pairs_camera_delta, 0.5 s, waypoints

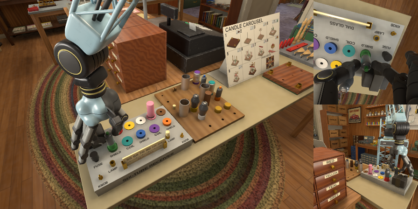R -157 98 548, 0 75 67, -77 43 -47, 24, tips 0 -24 174, 30 99 175, 0 23 177, -30 100 175. Camera 560, -3 -73 -68

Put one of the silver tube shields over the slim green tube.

position x=+9 y=-62 z=-38 rotation rx=+0.0 ry=-0.4 rz=-0.4 grip=+24 thumb thumb_x=+0 thumb_y=-14 thumb_z=+2 index index_x=+0 index_y=+24 index_z=-17 middle middle_x=+0 middle_y=+12 middle_z=+1 ring ring_x=+0 ring_y=+21 ring_z=-14
